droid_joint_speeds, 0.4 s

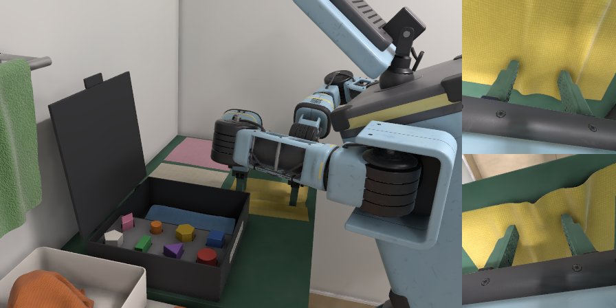R joints 116 37 -110 130 -105 74 -103, 354 -133 13, 1 1 -100, -31 95 0, 60. L joints 114 -4 -104 69 91 -76 91, 510 -77 16, 0 0 -100, -31 95 0, 55. Torso joints 394. Base. Camera -6 925 629, 45 -80 -40, -86 -51 6

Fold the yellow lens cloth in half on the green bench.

[0.00, 0.00, 0.00, 0.00, -0.01, 0.00, 0.00, 0.45, -0.01, 0.00, 0.00, 0.00, -0.01, 0.01, 0.00, 0.50, 0.000, 0.000, 0.000, 0.000]
